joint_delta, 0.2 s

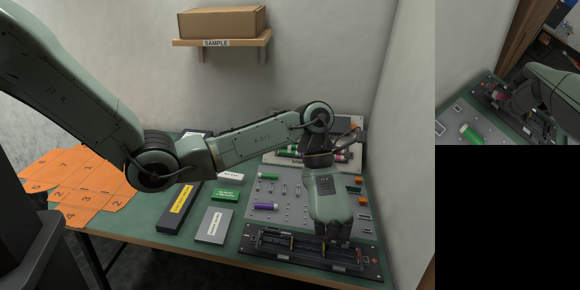R joints 80 26 75 -31 -101 109, 77 -591 69, 10 -21 -97, -97 18 -14, 3, tips 20 41 148, 22 72 150, 8 54 76, -14 52 68. Torso joints 711. Base. Camera -344 -315 578, 86 -4 -51, -9 -99 -6

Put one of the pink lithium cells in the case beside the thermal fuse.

R511542423513467610497t501512496i502488496m500500500r500500500
